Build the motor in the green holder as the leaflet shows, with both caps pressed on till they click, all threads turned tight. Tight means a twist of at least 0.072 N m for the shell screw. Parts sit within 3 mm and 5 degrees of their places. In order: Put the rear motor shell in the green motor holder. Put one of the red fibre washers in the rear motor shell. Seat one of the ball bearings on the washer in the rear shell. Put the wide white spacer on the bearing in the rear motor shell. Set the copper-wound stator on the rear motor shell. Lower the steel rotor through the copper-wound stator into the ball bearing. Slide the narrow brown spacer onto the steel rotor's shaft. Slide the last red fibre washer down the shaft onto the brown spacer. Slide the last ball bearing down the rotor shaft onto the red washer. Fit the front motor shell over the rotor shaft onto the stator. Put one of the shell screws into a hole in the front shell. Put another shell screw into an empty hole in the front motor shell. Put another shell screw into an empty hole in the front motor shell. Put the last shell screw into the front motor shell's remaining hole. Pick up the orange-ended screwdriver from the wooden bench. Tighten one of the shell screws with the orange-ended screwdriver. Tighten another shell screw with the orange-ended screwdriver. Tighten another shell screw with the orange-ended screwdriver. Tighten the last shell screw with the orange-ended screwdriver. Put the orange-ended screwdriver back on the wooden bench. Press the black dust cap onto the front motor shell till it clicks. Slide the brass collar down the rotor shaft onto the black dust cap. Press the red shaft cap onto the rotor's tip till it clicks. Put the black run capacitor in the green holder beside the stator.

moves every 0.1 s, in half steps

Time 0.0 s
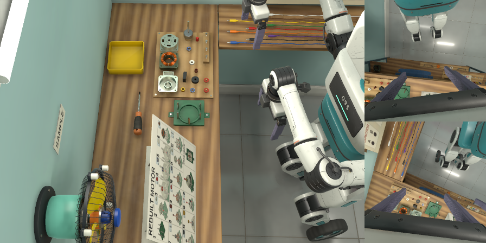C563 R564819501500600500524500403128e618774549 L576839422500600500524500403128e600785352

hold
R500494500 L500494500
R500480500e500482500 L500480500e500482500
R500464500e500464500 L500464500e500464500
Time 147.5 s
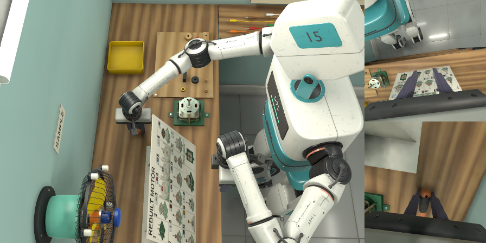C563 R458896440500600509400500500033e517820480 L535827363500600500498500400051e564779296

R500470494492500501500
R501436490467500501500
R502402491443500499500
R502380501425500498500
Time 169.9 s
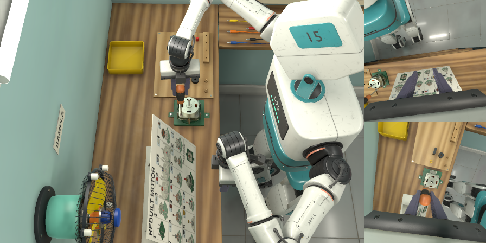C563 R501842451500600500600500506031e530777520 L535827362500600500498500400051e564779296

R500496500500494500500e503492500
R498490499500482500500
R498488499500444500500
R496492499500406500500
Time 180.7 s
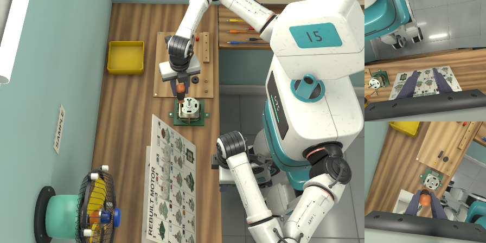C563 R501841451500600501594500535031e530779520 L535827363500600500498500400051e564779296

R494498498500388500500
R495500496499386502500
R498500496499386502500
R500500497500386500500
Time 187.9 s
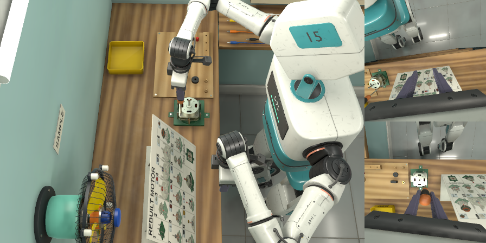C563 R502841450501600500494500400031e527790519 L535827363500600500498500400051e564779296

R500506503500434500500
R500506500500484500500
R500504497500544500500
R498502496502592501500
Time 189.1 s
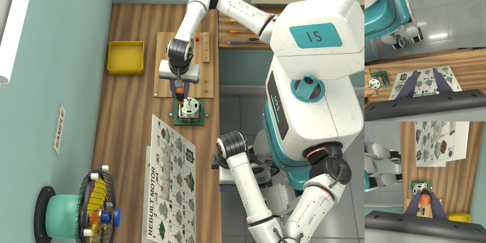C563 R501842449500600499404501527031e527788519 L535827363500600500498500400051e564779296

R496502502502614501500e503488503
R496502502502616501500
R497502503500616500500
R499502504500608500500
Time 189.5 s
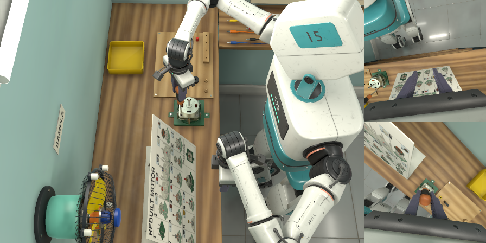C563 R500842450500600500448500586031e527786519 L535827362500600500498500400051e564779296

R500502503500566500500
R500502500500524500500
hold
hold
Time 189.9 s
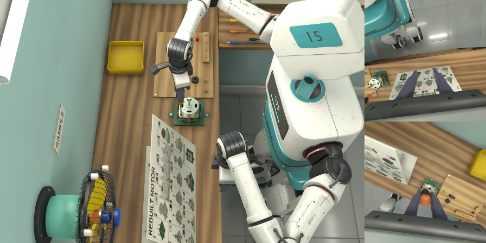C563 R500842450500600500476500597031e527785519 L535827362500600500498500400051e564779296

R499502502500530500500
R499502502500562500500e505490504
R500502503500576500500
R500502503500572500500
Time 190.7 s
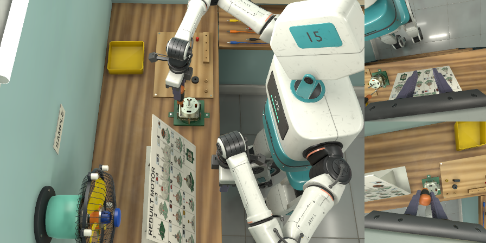C563 R500842451500600501532500595031e528784519 L535827362500600500498500400051e564779296

R502502501499544502500
R502502504499578502500
R500502503500558500500
R500502500500524500500
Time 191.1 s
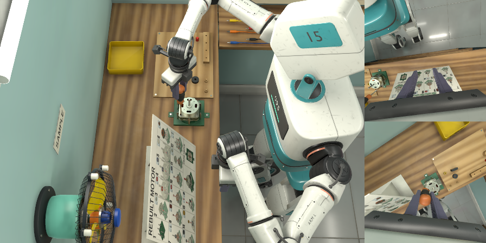C563 R500842451500600500564500577031e528783520 L535826363500600500498500400051e564779296

R498502499500506500500
hold
R500502500498508499500
R502502501500544500500
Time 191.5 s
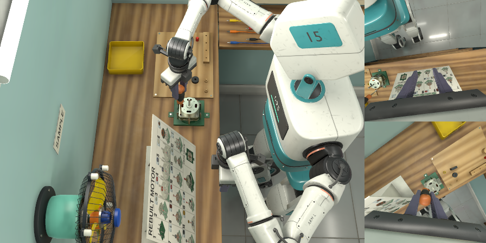C563 R500842451500600501570500572031e528783520 L535827363500600500498500400051e564779296

R503502503499576502500
R502502501499558502500
Re503494503
hold
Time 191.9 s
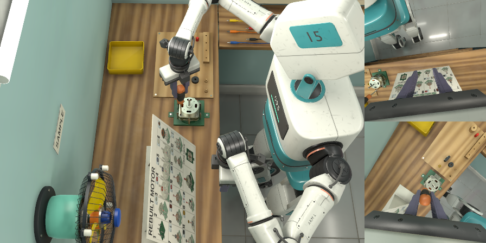C563 R500842451500600501588500547031e529782520 L535826363500600500498500400051e564779296

R497502500500504500500
hold
hold
R500502500500498500500
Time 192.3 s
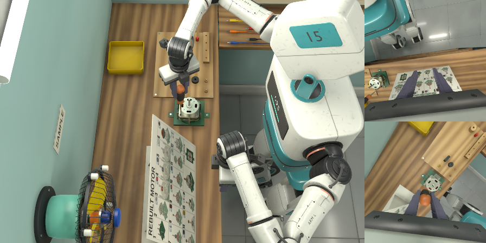C563 R500842451500600501589500546031e529782520 L535827363500600500498500400051e564779296

R500502500500494500500
R500500500500490500500
R500496500500484500500
R498488499500470500500
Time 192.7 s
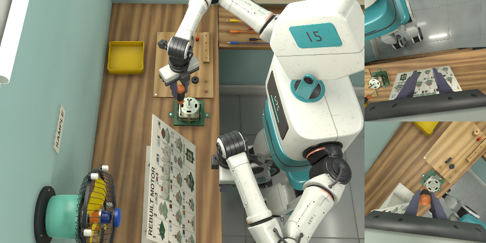C563 R500842451500600501584500555031e529782520 L535827363500600500498500400051e564779296

R498478499500452500500
R497476497500428500500
R497476497500406500500
R498480496500396500500
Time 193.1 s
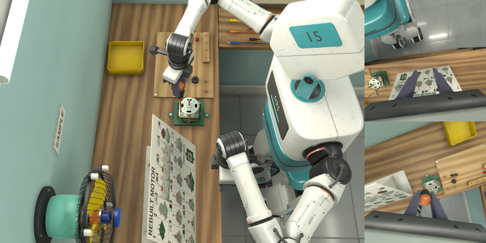C563 R500837451500600501539500592031e528782519 L535827362500600500498500400051e564779296

R500480494499394502500e498498496
R500482494500392500500e498496496
R501484496500392500500e497500495
R503488497498394499500e497504497
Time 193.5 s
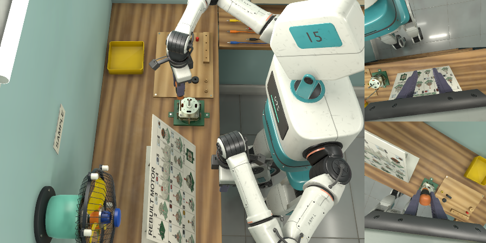C563 R500834450499600500470500595031e527782518 L535827362500600500498500400051e564779296

R503490497498394499500
R503494497500392500500
R503498497500392500500
R506500500500394500500
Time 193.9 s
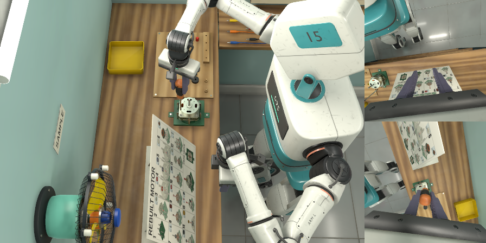C563 R500832449500600499406500535031e526784517 L535827362500600500498500400051e564779296

R508500499500394500500e503494503
R513500500500392500500e508484507
R518498500500392500500e505494504
R523500501500394500500e502506504
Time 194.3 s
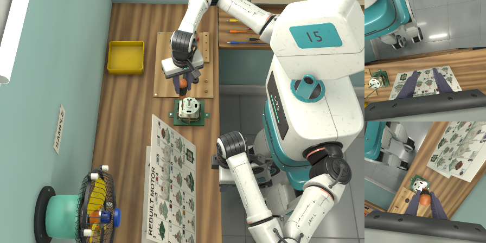C563 R504832449500600500410500456031e527783518 L535827362500600500498500400051e564779296

R524500502500394500500
R524500502500394500500e505500507
R524500502501394498500e506490505
R524498502501392498500e505496507
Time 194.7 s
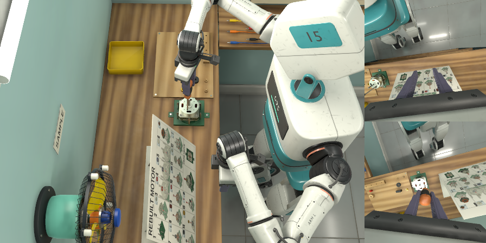C563 R509832450500600500469500405031e528783520 L535826363500600500498500400051e564779296

R524500502500392500500e503504505
R523500504500394500500
R521500503500394500500e506496508
R521500503501392498500e506490505
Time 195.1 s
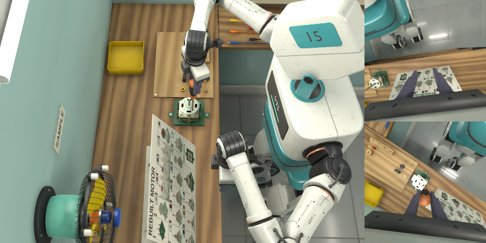C563 R514832451500600500547500412031e529784521 L535826363500600500498500400051e564779296

R520498504500396500500e505502507
R516498503500416500500e500510503
R510500501500440500500e499508502
R506500500500468500500e500502500
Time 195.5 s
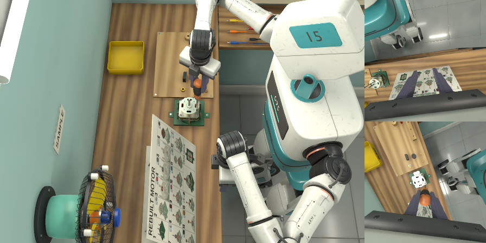C563 R517832451500600500587500451031e530784522 L535826363500600500498500400051e564779296

R502500501500490500500
R500500500
R500500500500500500500
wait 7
R498508499
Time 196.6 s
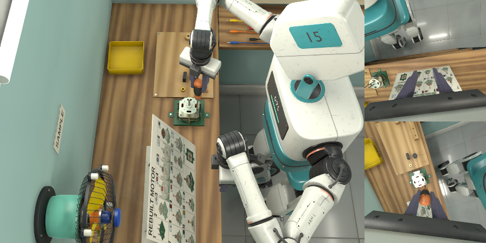C563 R517832451500600500588500452031e530785522 L535827363500600500498500400051e564779296

R500518497
R501526498
R500528500
R500526500
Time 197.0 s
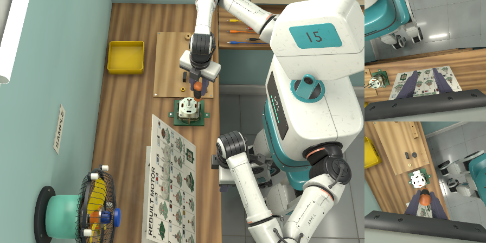C563 R517837451500600500588500452031e530787523 L535827363500600500498500400051e564779296

R500520500
R500514500
R500510500
R500508500
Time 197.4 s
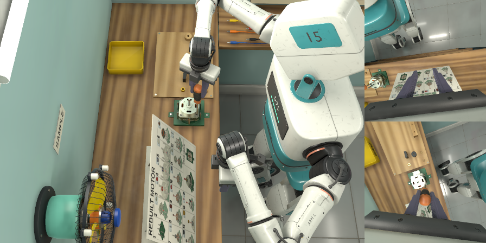C563 R517841451500600500588500452031e530789523 L535827363500600500498500400051e564779296

R498504499500508500500
R500504497500546500500
R503504497500590500500e502492501
R503504497499610502500
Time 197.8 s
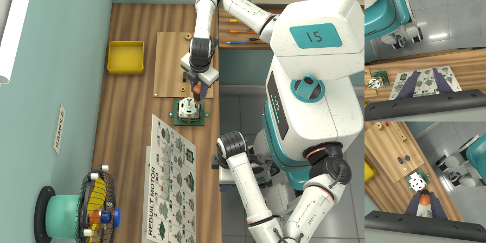C563 R517841450501600500567500426031e530788523 L535826363500600500498500400051e564779296

R501504496499614502500e504484501
R500504494500616500500
R500504494500616500500
R498504496499616502500
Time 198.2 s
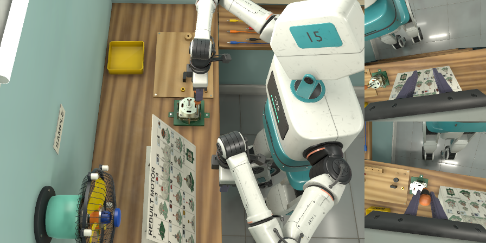C563 R518841449501600500488500401031e530785523 L535827362500600500498500400051e564779296

R498504496499616502500e503488500
R495506496500616500500
R495504496500614500500
R496504499500614500500e504484498
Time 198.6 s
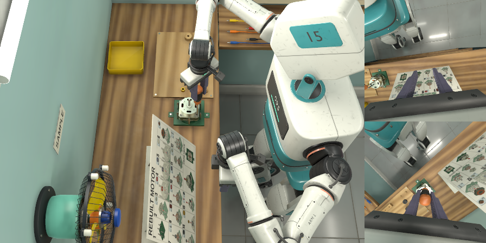C563 R517841449501600500417501445031e530783522 L535827362500600500498500400051e564779296

R496502499499614502500
R496502499500616500500
R494504500500616500500
R496504502500614500500
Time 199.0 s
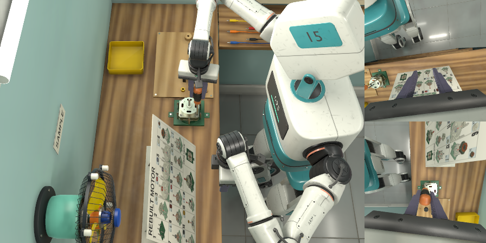C563 R516841448500600500404500527031e531780522 L535827362500600500498500400051e564779296

R496504502500614500500e506486502
R497504503500616500500
R497502503500616500500
R499502504500616500500e507486504
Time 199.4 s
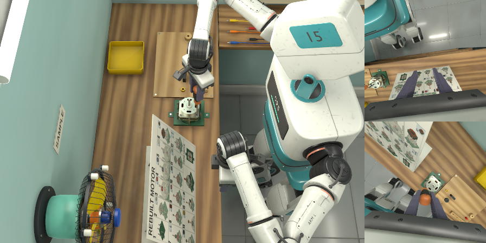C563 R515841449500600500458500591031e532777522 L535827362500600500498500400051e564779296

R499504504500616500500
R500504506500614500500
R502502504500614500500e509486502
R502502504500614500500
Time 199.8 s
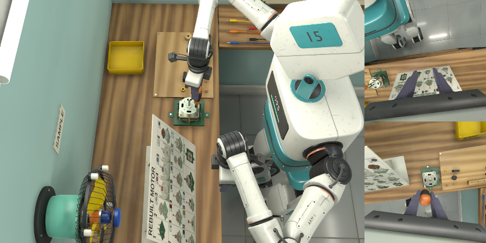C563 R515841450500600500531500595031e534774523 L535827363500600500498500400051e564779296

R503504503500614500500
R503504503500614500500e507484501
R503502503500606500500
R502502501500566500500
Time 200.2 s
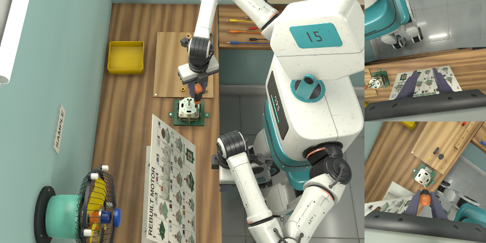C563 R516841451500600500595500530031e535771523 L535826363500600500498500400051e564779296

R500502500500524500500
hold
hold
R500496500499492502500
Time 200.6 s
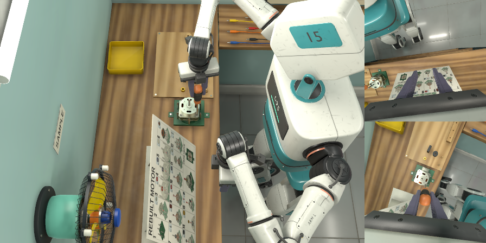C563 R516841451500600500598500520031e535771523 L535827362500600500498500400051e564779296

R500490500499480502500
R498490499500444500500
R497494497500406500500
R495498496500390500500e493510496
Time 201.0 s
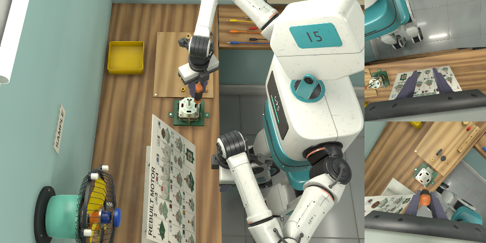C563 R516840451500600500582500557031e535772523 L535827362500600500498500400051e564779296

R495500496500388500500
R497500495500386500500
R498500496500386500500
R500500497500386500500e496508499
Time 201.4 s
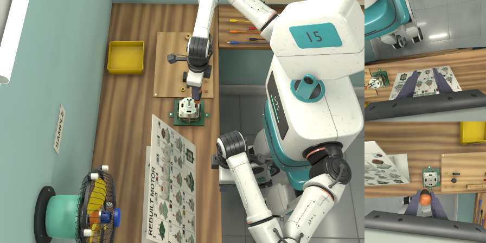C563 R515840450500600500511500599031e533775523 L535827362500600500498500400051e564779296

R501500496499386502500
R503500497499386502500
R503500497500386500500
R503500497501386498500
